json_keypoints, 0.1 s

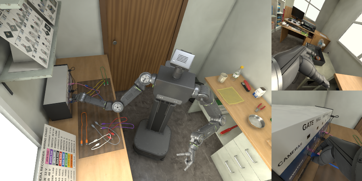R 264 -797 126, 29 -43 -86, -82 -58 1, 3, tips 13 29 105, 13 50 105, 6 38 52, -8 36 47, -19 35 43. L 501 181 201, 56 -74 -37, -76 -64 11, 61, tips 13 11 103, 13 -88 104, 5 -37 62, -8 -34 56, -18 -32 50. Base. Camera 914 -106 1282, -64 -13 -76, -29 95 8
{"right": {"points": [229.3, -746.0, 228.4, 273.7, -790.7, 125.6, 255.1, -803.9, 125.8], "thumb": [13.3, 28.6, 104.5], "index": [13.3, 50.2, 104.9], "middle": [5.6, 38.0, 52.4], "ring": [-8.4, 36.4, 47.0], "little": [-18.6, 35.2, 42.8]}, "left": {"points": [433.3, 269.4, 245.2, 470.1, 155.0, 205.5, 531.6, 206.5, 196.3], "thumb": [12.7, 10.6, 103.2], "index": [13.1, -88.3, 104.1], "middle": [4.7, -37.0, 62.0], "ring": [-8.5, -33.8, 55.6], "little": [-18.3, -32.4, 50.3]}, "base": [0.0, 0.0, 0.000]}

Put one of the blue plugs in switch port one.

{"right": {"points": [232.5, -748.8, 228.3, 276.0, -794.4, 125.7, 259.6, -805.9, 125.8], "thumb": [15.8, 42.6, 100.1], "index": [15.8, 36.7, 100.4], "middle": [5.5, 38.1, 52.4], "ring": [-8.5, 35.7, 47.6], "little": [-18.2, 35.0, 43.7]}, "left": {"points": [433.2, 269.8, 245.0, 470.2, 155.5, 205.3, 531.5, 206.8, 196.3], "thumb": [12.6, 10.3, 103.3], "index": [13.3, -89.1, 104.2], "middle": [4.7, -36.9, 62.0], "ring": [-8.5, -34.2, 55.5], "little": [-18.1, -32.2, 50.5]}, "base": [-0.1, -0.1, 0.000]}
